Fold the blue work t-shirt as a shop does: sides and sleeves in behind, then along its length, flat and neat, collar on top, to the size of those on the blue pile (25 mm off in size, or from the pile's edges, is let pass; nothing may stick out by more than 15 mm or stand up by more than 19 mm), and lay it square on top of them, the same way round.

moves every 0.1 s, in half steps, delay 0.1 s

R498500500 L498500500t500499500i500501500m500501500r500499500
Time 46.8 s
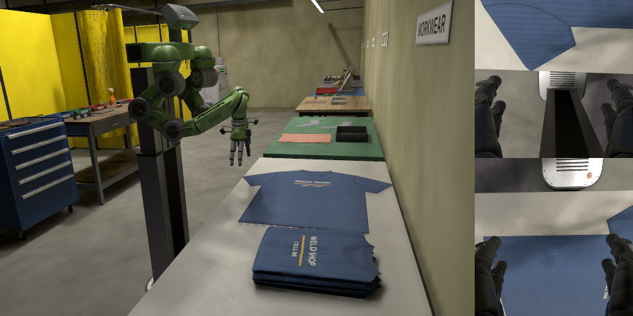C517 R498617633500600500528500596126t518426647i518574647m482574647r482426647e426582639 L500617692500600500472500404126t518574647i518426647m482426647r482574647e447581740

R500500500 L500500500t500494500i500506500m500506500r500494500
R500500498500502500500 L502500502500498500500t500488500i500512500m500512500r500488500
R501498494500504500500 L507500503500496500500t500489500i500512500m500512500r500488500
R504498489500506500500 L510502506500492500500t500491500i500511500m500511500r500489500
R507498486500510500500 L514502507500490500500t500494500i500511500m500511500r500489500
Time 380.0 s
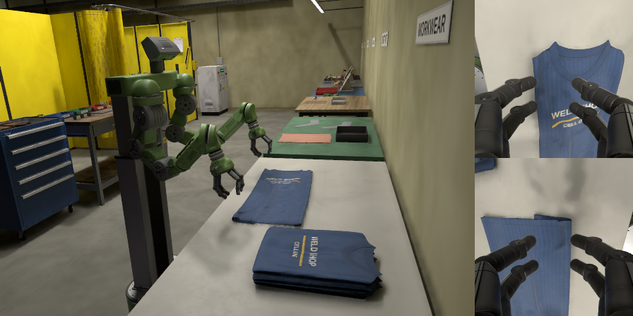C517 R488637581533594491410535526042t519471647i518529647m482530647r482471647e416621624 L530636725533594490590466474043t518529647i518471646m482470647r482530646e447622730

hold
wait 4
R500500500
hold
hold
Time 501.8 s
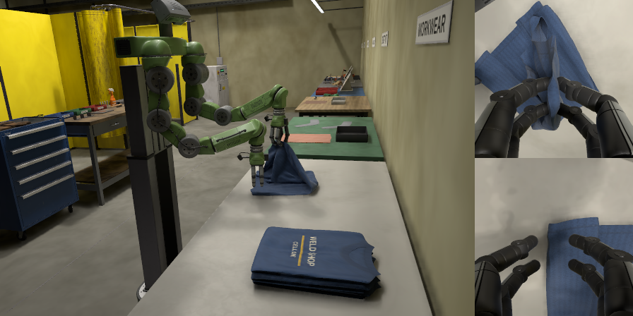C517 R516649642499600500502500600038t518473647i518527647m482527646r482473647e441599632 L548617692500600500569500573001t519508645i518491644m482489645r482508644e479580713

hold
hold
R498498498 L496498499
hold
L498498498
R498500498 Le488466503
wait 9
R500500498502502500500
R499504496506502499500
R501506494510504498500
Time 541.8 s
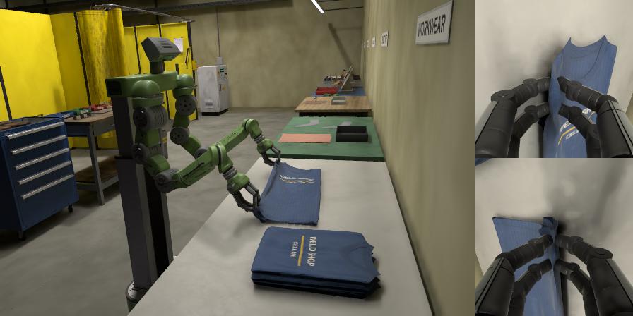C517 R509651580555582485421557521000t519492647i518508648m482507648r482492648e417636624 L547651722555582485579443479001t519509645i518492644m482490645r482509645e445636729

R480490504500500500500 L483488506
R477492505 L477494507
R475496508501500504500 L473498508502500502500
R475504508 L473502506501500504500
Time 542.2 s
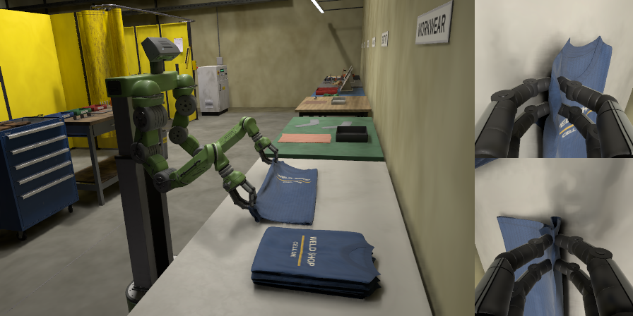C517 R505649581555582485421557521000t519492647i518508648m482507648r482492648e414636625 L543649723555582485579443479001t519509645i518492644m482490645r482509645e443636729

R479508505501500504500 L479506505501500504500
R480512504501500504500 L482512504501500504500
R484516503501500504500 L484516503501500504500
R488518503 L488518503
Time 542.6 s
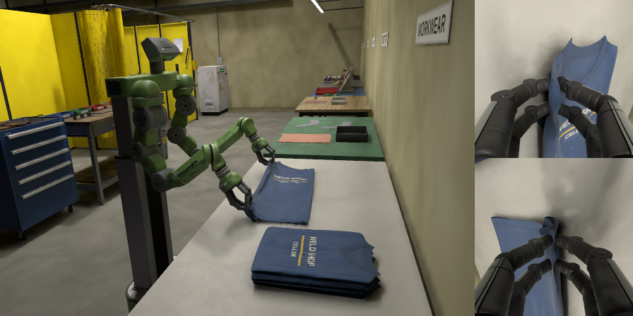C517 R501652582553584486419554522000t519492647i518508648m482507648r482492648e412636627 L539651724553584486581446479001t519509645i518492644m482490645r482509645e439637729

R492516502500500502500 L491516504500500502500
R494510501 L495510503
R496506501 L496506501
hold
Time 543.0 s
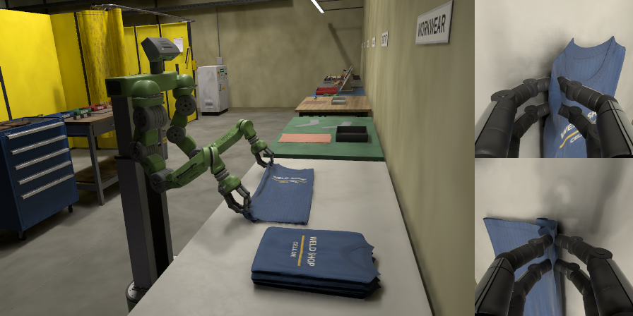C517 R500655582552585487418553522000t519492647i518508648m482507648r482492648e410637628 L537654725552585486582447479001t519509645i518492644m482490645r482509645e437637729

R498500500
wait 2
L498500500
R496498501
R494502501 L496502501
R490504502500500502500 L493506504502502502500
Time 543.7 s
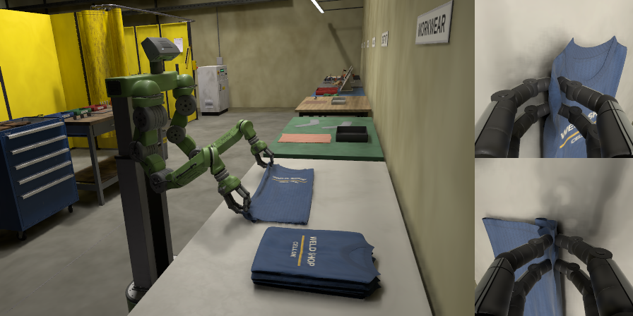C517 R500655582552585486418553522000t519492647i518508648m482507648r482492648e410637628 L537655725552585486582447479001t519509645i518492644m482490645r482509645e437637729

R487508505 L489510505
R483510506501500504500 L487510505501502504500
R479510505 L483510506501500504500
R480508504501500504500 L483508506501500504500
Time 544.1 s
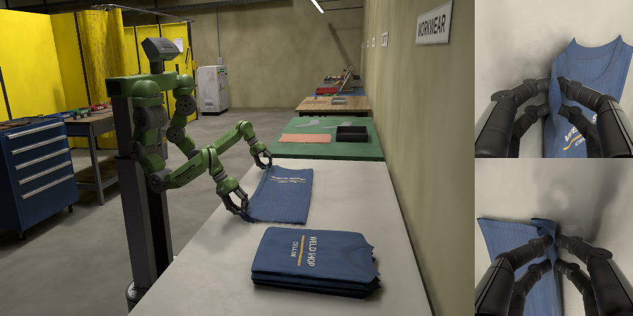C517 R497657583550586487417551522000t519492647i518508648m482507648r482492648e408637629 L535657726550586487583449477001t519509645i518492644m482490645r482509645e435638729

R485506505 L484506503
R491502504500500502500 L488502503500500502500
R494500501
hold
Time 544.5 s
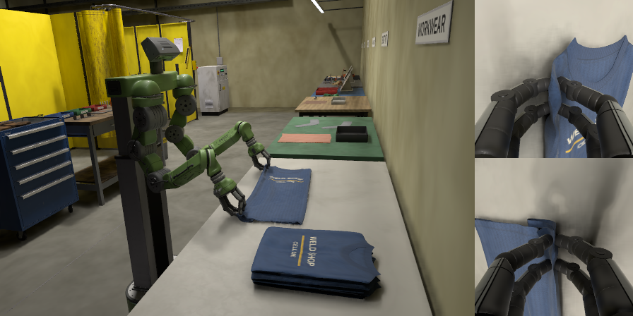C517 R494658584548587487416550522000t519492647i518508648m482507648r482492648e406637630 L532658726548587487584450477001t519509645i518492644m482490645r482509644e433638729

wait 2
Rt499522486i500466478m500467478r500533478 Lt499482490i500525485m500526485r500475485
Rt499505494i500487491m500488491r500513491 Lt499498497i500507495m500508495r500492495
Rt499484499i500513498m500514498r500487498 Lt499515501i500485501m500487501r500514501
Rt500478500i500523499m500523499r500478499 Lt499522502i500477503m500479502r500522503
Rt500476501i500528501m500526500r500474500 Lt500523502i500473503m500477502r500525502
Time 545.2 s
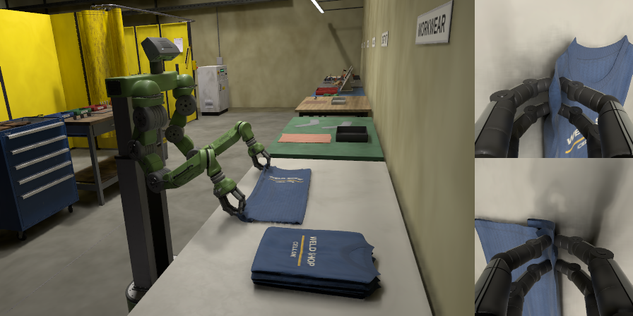C517 R494658584548587487416550522003t518489645i518508645m482509646r482491646e406637630 L532658726548587487584450477004t519512644i518491643m482488644r482510644e433638729

Rt500488500i500517501m500517501r500483501 Lt500511501i500485502m500485501r500515501
Rt500497500i500506500m500506500r500494500 Li500495500m500495500r500505500
Lt500499500
Lt500499500
